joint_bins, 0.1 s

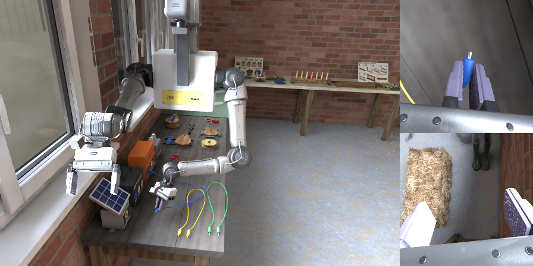R joints 72 -2 -18 44 13 -69 5, 825 -116 491, 70 12 -71, 18 -98 1, 94. L joints 27 13 -76 94 14 -71 42, 377 -59 75, 33 -22 -92, -57 -82 -1, 13. Torso joints 521. Base. Camera 1369 198 919, -91 -8 -42, -10 99 3

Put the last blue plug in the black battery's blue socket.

128 128 128 128 128 128 128 255 133 125 121 127 139 132 108 0 128 128 128 128
